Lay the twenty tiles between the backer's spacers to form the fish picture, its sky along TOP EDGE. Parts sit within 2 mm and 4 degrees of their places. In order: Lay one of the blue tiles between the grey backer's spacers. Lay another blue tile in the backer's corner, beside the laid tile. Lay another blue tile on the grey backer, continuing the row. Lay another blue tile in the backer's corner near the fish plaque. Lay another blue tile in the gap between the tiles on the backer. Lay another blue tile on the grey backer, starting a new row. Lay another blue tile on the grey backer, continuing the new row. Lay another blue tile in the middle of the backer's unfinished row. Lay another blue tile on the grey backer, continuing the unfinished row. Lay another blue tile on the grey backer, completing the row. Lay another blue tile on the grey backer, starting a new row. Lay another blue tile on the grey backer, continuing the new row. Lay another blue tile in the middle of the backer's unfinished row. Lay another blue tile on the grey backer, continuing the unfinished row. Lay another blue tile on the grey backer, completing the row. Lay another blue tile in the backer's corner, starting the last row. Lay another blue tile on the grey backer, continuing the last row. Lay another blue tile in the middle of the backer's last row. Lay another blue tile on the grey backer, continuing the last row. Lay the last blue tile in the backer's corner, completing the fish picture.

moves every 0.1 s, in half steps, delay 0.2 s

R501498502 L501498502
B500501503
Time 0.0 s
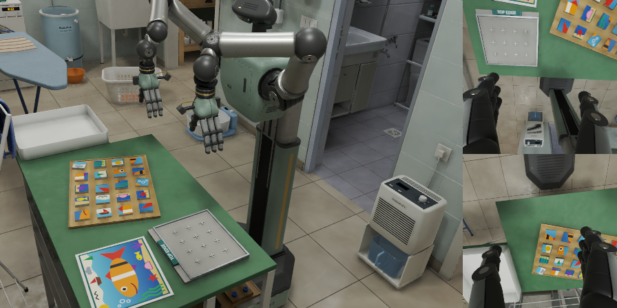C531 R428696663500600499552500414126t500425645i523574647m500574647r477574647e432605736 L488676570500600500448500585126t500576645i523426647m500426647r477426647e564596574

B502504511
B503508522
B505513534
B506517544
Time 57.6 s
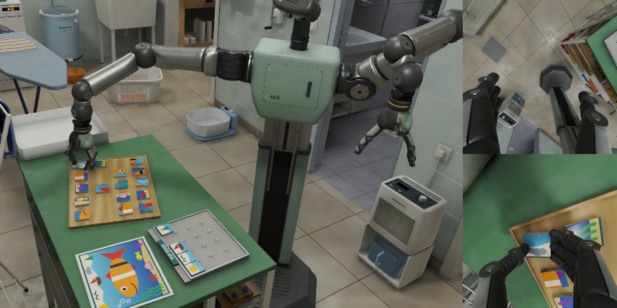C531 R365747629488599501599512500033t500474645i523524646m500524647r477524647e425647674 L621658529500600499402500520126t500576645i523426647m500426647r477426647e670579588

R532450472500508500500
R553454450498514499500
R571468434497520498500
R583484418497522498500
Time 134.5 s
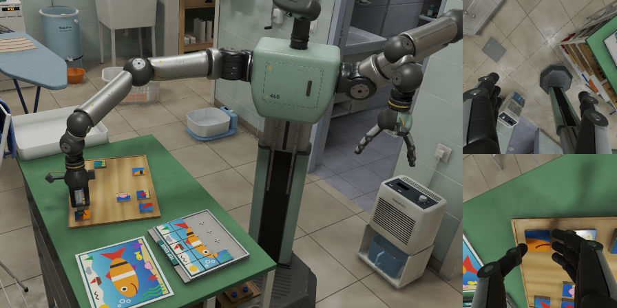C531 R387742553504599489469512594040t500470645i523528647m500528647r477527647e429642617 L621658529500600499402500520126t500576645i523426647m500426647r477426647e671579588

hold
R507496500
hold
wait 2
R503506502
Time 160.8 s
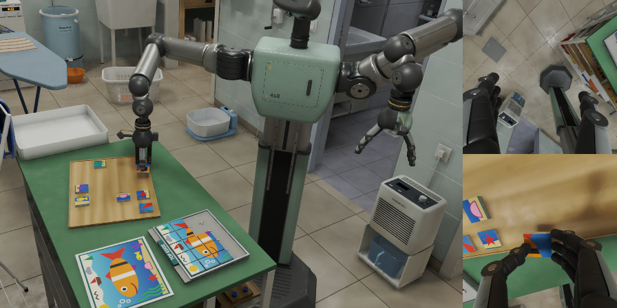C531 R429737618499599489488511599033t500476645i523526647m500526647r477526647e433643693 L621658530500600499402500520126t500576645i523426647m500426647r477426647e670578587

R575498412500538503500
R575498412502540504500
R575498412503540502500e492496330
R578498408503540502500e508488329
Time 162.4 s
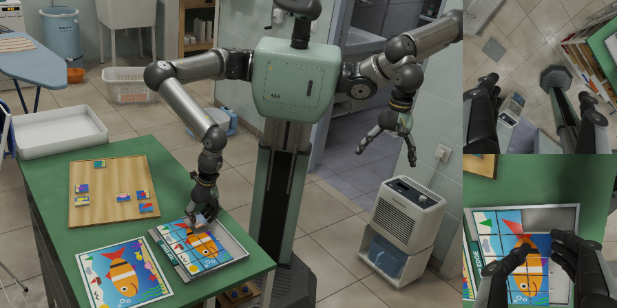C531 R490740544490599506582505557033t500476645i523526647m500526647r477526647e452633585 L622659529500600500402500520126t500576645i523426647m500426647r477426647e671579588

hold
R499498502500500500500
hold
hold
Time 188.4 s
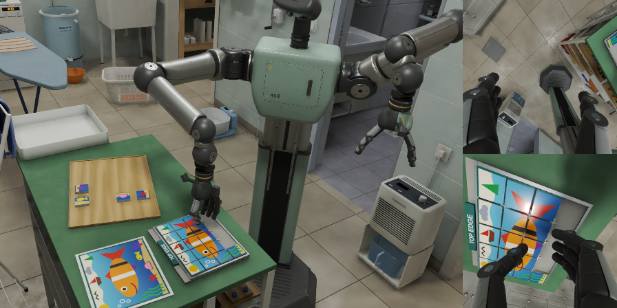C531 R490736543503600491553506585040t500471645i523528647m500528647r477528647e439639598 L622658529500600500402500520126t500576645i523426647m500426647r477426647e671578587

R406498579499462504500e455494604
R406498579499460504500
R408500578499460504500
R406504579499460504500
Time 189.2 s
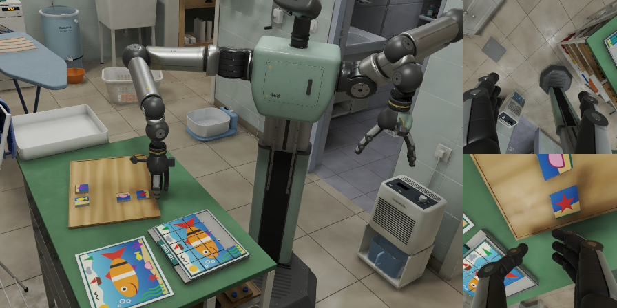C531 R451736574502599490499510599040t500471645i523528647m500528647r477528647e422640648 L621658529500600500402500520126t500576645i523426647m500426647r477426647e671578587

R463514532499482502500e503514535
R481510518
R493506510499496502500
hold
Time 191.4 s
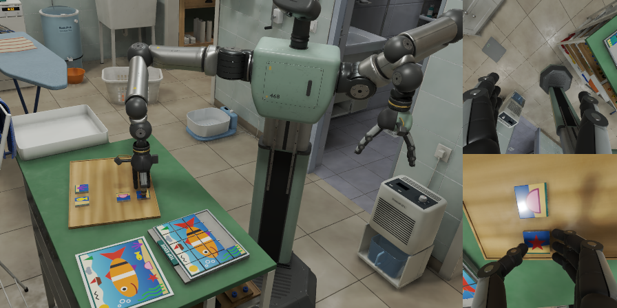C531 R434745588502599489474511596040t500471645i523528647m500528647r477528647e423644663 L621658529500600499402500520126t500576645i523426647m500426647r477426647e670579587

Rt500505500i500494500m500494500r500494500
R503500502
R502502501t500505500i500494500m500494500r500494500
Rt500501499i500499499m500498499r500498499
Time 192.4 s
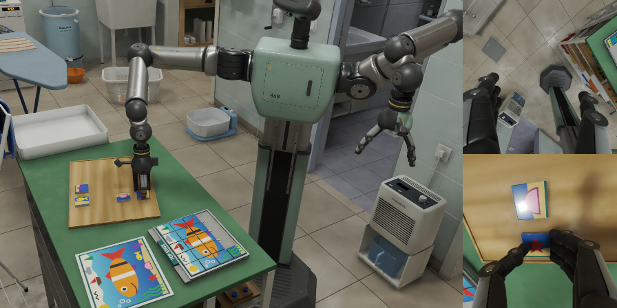C531 R434747588502599488474512596033t500473645i523523646m500523647r477523647e423644662 L621658529500600500402500520126t500576645i523426647m500426647r477426647e670579587

R502486501
R503472500
R516458489500498500500
R533452477502496501500
R556458460503494500500
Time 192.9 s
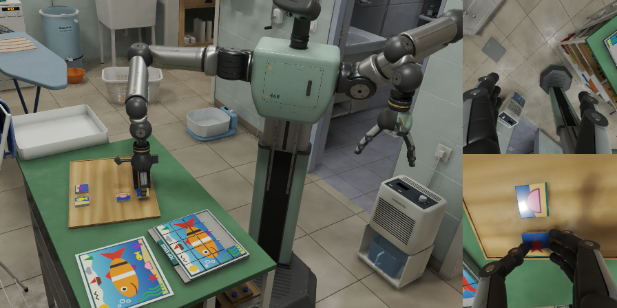C531 R434743588502599489474512596033t500473645i523523646m500523647r477523647e423644663 L621658529500600500402500520126t500576645i523426647m500426647r477426647e670579587

R575470444504492498500e495478408 Le498500496
R590484433507490498500e500474382
R594492426507490498500e510476369
R599500430508488496500e524486367
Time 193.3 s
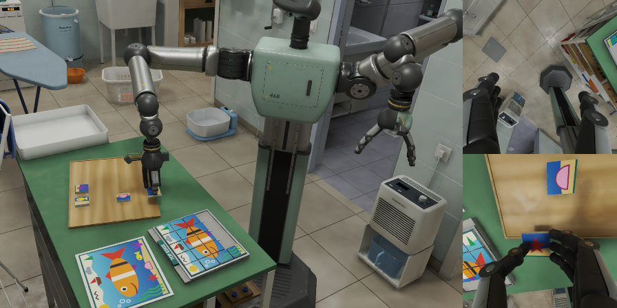C531 R448736578503600491469509594033t500473645i523523646m500523647r477523647e422642652 L621658530500600499402500520126t500576645i523426647m500426647r477426647e670579587

R598498429507488498500e533484369
R596496430506490499500
R600496428504490498500
R598500429507488498500
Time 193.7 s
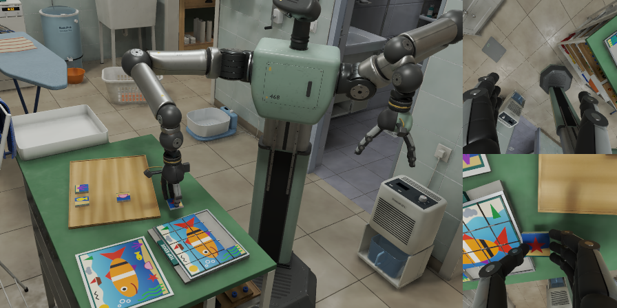C531 R466736564505600497462505592033t500473645i523523646m500523647r477523647e426637624 L621659529500600500402500520126t500576645i523426647m500426647r477426647e670579587

R597498426507488498500
R599502427507490498500
R596506430506490499500e590502403
R589508437504490498500e592500417
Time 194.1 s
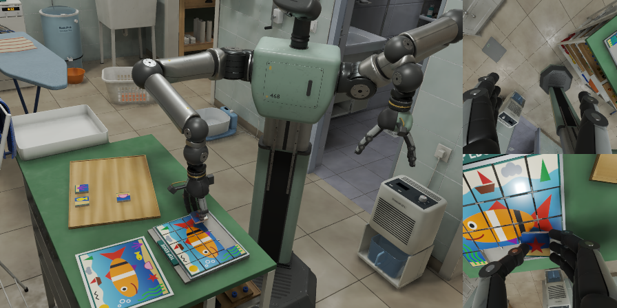C531 R490736545506600503453500588033t500473645i523523646m500523647r477523647e440637598 L622658529500600499402500520126t500576645i523426647m500426647r477426647e671579587

R577510443504492498500e585506432
R557510458503494500500e571514451
R539506472500496500500
R521502486500496500500
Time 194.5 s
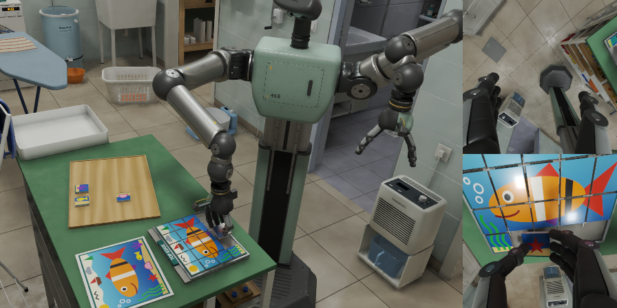C531 R507738533507599508448497585033t500473645i523523646m500523647r477523647e459637580 L622658529500600499402500520126t500576645i523426647m500426647r477426647e671578587

R508502496
hold
hold
hold
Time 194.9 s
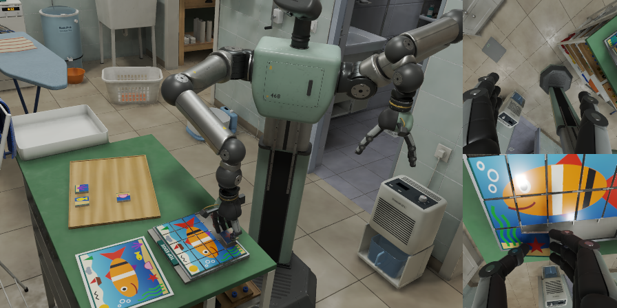C531 R513739528506599509446496584033t500473645i523523646m500523647r477523647e466639575 L622658529500600499402500520126t500576645i523426647m500426647r477426647e671578587

R499498502
hold
R496498502
hold
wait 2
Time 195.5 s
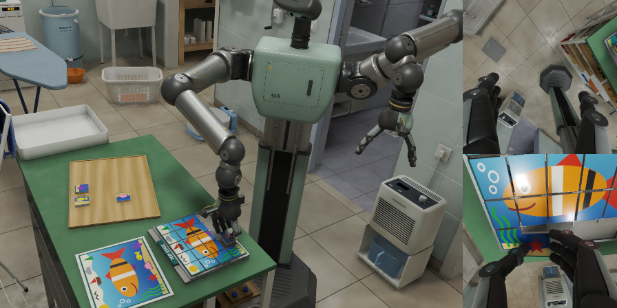C531 R513739528506599509446496584033t500473645i523523646m500523647r477523647e466639575 L622658529500600500402500520126t500576645i523426647m500426647r477426647e671578587

R499510504
R499518504498500499500
R499518504
R500512503
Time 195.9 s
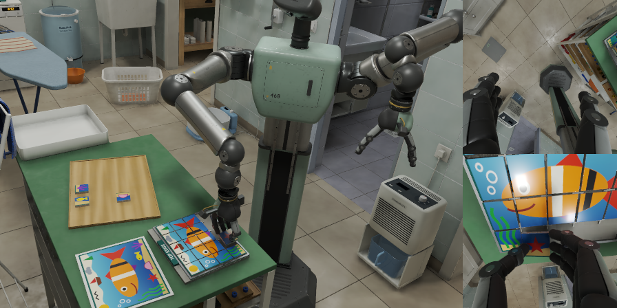C531 R513741528506599509446496584033t500473645i523523646m500523647r477523647e466639575 L622658529500600500402500520126t500576645i523426647m500426647r477426647e671578587

R500508500
R498502499
R497500498
Rt500511497i500496499m500495499r500495499
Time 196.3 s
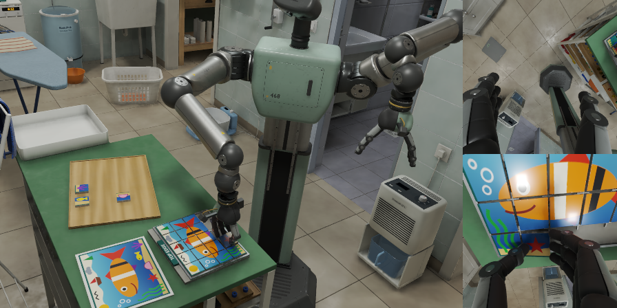C531 R513743528507599508446497584033t500473645i523523646m500523647r477523647e466641575 L622658529500600500402500520126t500576645i523426647m500426647r477426647e671578587

R500498500t500504499i500498500m500498500r500498500
Rt500499500i500501500m500501500r500501500
hold
Rt500499500i500501500m500501500r500501500
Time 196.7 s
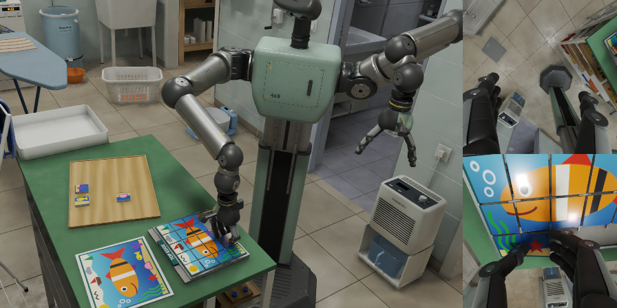C531 R513743527507599509446497584033t500473645i523524647m500524647r477524647e467642575 L622658529500600500402500520126t500576645i523426647m500426647r477426647e671578587

Rt500498500i500501500m500501500r500501500
Ri500503500m500504500r500504500
Rm500503500
hold
hold
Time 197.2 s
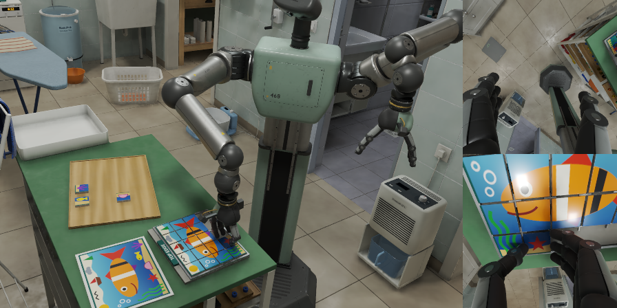C531 R513743527507599508446497584036t500472645i523525647m500525647r477525647e467641575 L622658529500600500402500520126t500576645i523426647m500426647r477426647e671578587

hold
hold
R498486503
R496476505
R483470512498502499500
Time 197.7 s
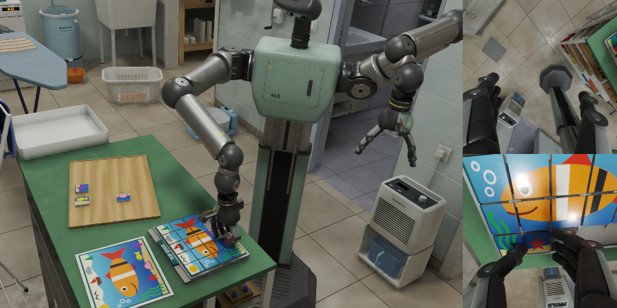C531 R513743527507599509446497584039t500471645i523527647m500527647r477528647e467641575 L622658529500600500402500520126t500576645i523426647m500426647r477426647e671578587

R466472522
R442476536497504500500
R422484549494508501500
R405492558494510501500
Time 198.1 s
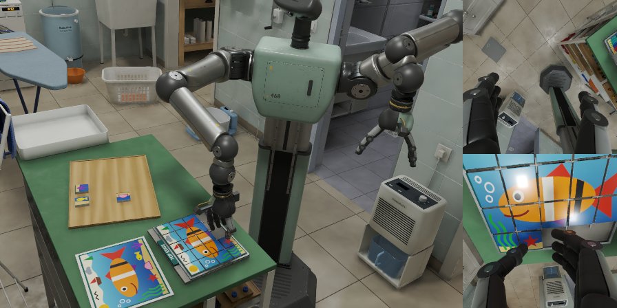C531 R508737530507599507447498585039t500471645i523527647m500527647r477528647e462638578 L622658529500600500402500520126t500576645i523426647m500426647r477426647e671578587

R397496562496510499500
R394498562496508499500e427492585
R397498562494508501500
R398498563496510502500
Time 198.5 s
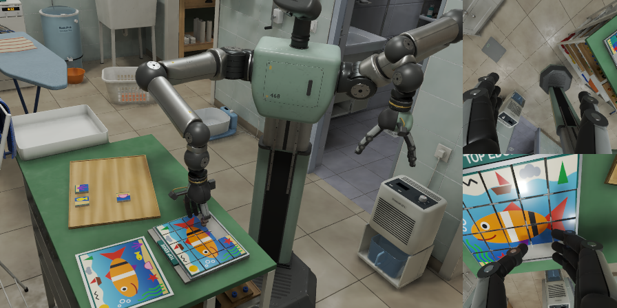C531 R486736542508600503453501588039t500471645i523527647m500527647r477528647e444637594 L622658529500600500402500520126t500576645i523426647m500426647r477426647e671578587

R397498565496510502500
R396498564494510501500
R397500562494510501500
R398500563496510502500
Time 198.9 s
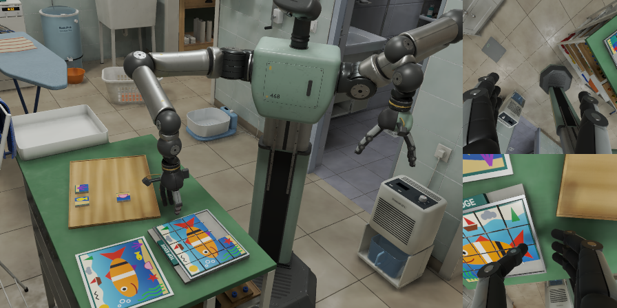C531 R467736554507600499459504591039t500471645i523527647m500527647r477528647e430636615 L622658529500600500402500520126t500576645i523426647m500426647r477426647e671579587

R398500563495508504500
R397502562493508502500
R401506560494510501500
R408514558496510502500
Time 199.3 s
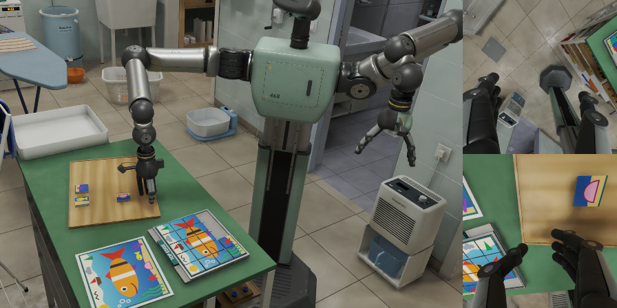C531 R441736569506600493466508594039t500471645i523527647m500527647r477528647e423639639 L621658529500600500402500520126t500576645i523426647m500426647r477426647e671579587

R419520549496508502500
R439520537498506503500
R461514525498504503500
R479508514
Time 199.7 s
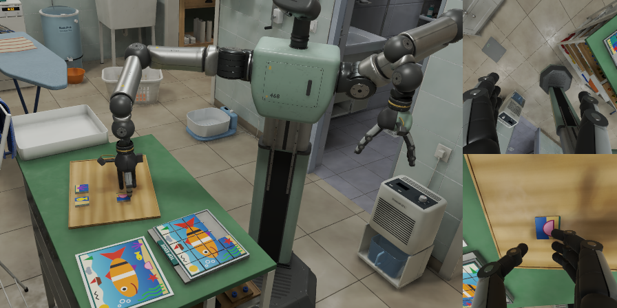C531 R423739579505599490471511595039t500471645i523527647m500527647r477528647e422642656 L621658530500600499402500520126t500576645i523426647m500426647r477426647e671579587

R491506508
hold
hold
R502498501
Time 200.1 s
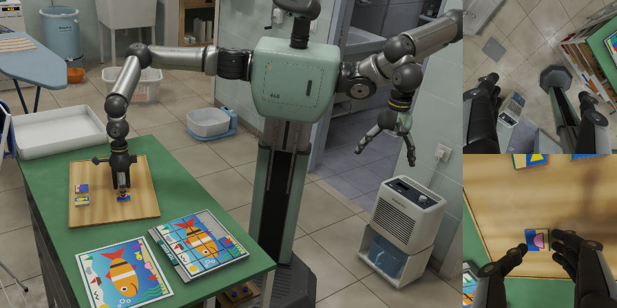C531 R416742583503599489473512596039t500471645i523527647m500527647r477528647e422643659 L621658529500600500402500520126t500576645i523426647m500426647r477426647e671579587

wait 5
R506496502
hold
hold
hold
R502506501
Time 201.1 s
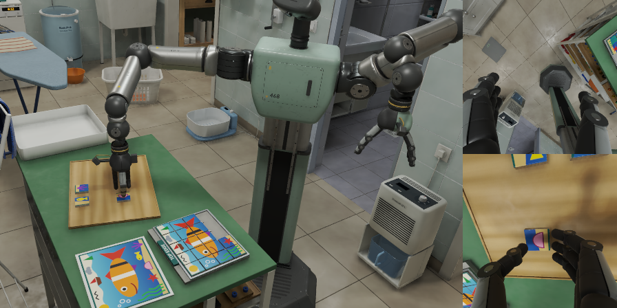C531 R417742583503599489473512596039t500471645i523527647m500527647r477528647e422643659 L621658529500600500402500520126t500576645i523426647m500426647r477426647e671579587

R503514500499500502500
R503518502
R503516502
R503510502
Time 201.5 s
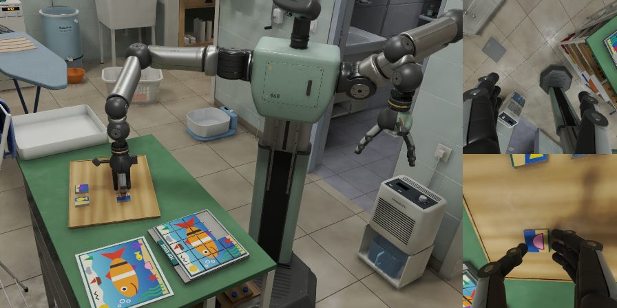C531 R417744583503599489473512596039t500471645i523527647m500527647r477528647e422643659 L621658529500600499402500520126t500576645i523426647m500426647r477426647e671579587

R502504501t500502500i500498500m500498500r500497500
R502502501t500506500i500495500m500494500r500494500
Ri500495500
Rt500506500i500499500m500499500r500499500
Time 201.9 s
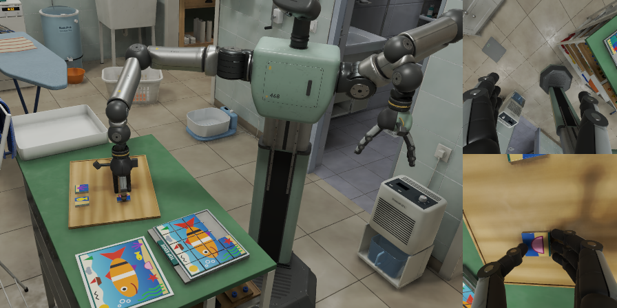C531 R417747583503599488473512595039t500471645i523527647m500527647r477528647e422644658 L621658529500600500402500520126t500576645i523426647m500426647r477426647e671579587

Rt500506500
Rt500504499i500497499m500496499r500496499
Rt500508497i500494498m500492498r500492498
Rt500513495i500491498m500490497r500490497
Rt500514495
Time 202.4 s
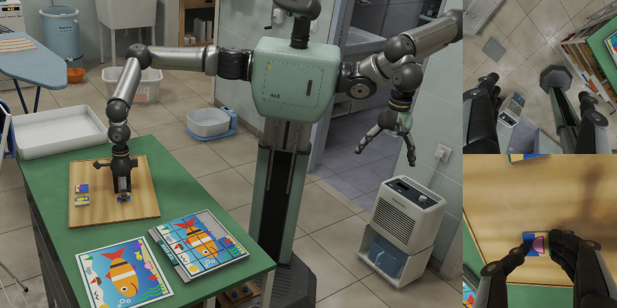C531 R417747582503599488473512595034t500474646i523525647m500526647r477526647e422644658 L621658529500600499402500520126t500576645i523426647m500426647r477426647e671579587

Rm500492498r500492498
hold
hold
R502486501
R504472501
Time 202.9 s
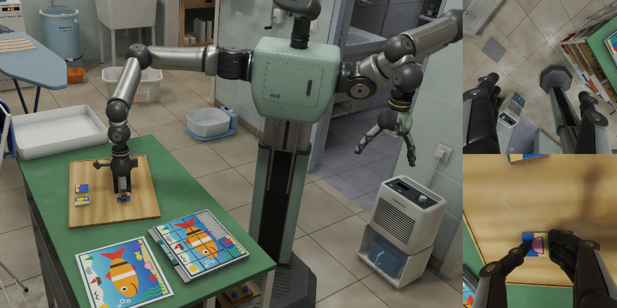C531 R417747583503599488473512595033t500474645i523524646m500524647r477524647e422644658 L621658529500600499402500520126t500576645i523426647m500426647r477426647e670579587

R519460495500506500500
R539456485502514501500
R566462470502524504500
R588470457502534504500e497484445 Le495500496
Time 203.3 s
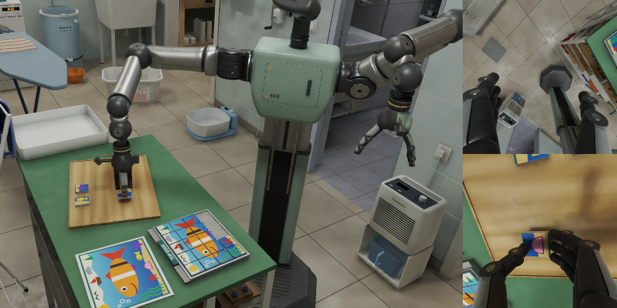C531 R419741582502599488476512596033t500474645i523524646m500524647r477524647e422643659 L621658529500600500402500520126t500576645i523426647m500426647r477426647e670579587

R602484452503540502500
R609492447502544504500
R616500448503546502500
R614498447503546502500e525484373
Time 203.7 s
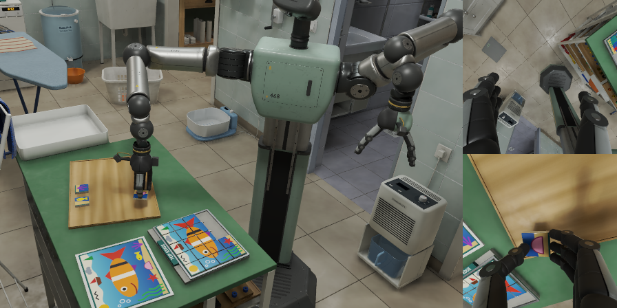C531 R439736572497599490501510599033t500474645i523524646m500524647r477524647e422640649 L621658529500600500402500520126t500576645i523426647m500426647r477426647e670579587

R614498446503546502500e538484365
R614498446503546502500e551490365
R615498445504546501500e565488366
R614500446504546501500e577482373
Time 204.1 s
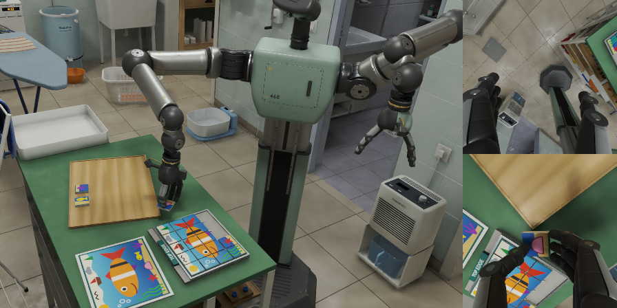C531 R463736560492600494534508594032t500474645i523524646m500524647r477524647e427637622 L621658529500600499402500520126t500576645i523426647m500426647r477426647e670579587

R614500446504548501500e589482381
R610502448503546500500e596484395
R602508452503542500500e597486410
R590510458503536500500e592494427
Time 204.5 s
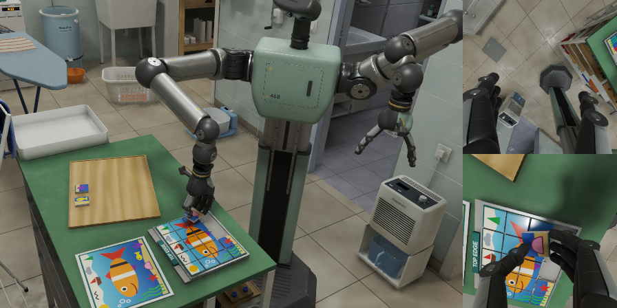C531 R488737548491600501564505576032t500474645i523524646m500524647r477524647e443634594 L622658529500600500402500520126t500576645i523426647m500426647r477426647e671579587

R567510468503528500500e569506450
R546506480500520500500
R523504490498510499500
R508502496498504499500
